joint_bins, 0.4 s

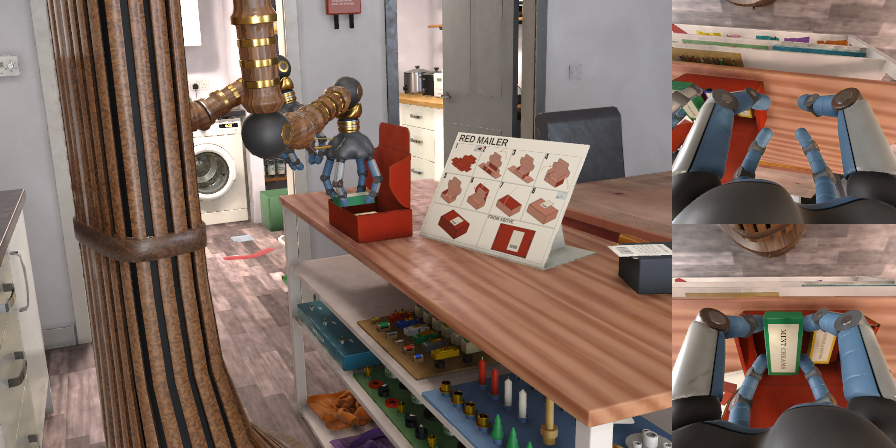R joints 5 -2 -31 105 -1 -104 0, 477 -44 109, 0 -1 -100, 90 43 0, 72, tips 0 -47 178, 46 -1 178, 0 45 178, -46 -1 178. L joints -8 -8 9 121 13 -103 -58, 502 201 180, 16 -19 -97, -47 85 -24, 60, tips 0 40 179, 40 0 179, 0 -39 179, -39 0 179. Torso joints 666. Base. Camera -727 -1536 512, 59 77 -24, 79 -62 -5

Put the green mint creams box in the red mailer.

122 150 124 106 140 131 140 75 128 128 128 128 128 128 128 128 128 128 128 128 128 127 128 129 128 128 128 78 128 128 128 128 128 128 128 128 128 128 128 128 128 128 128 128
